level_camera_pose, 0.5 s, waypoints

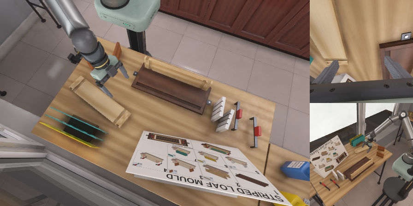R -155 613 299, 32 91 -27, 55 6 83, 104. Base. Camera 701, 1 94 33, 100 -1 0
R461653325532591473555506583104 B500500500

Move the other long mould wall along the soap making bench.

R432663316534591475560500580104
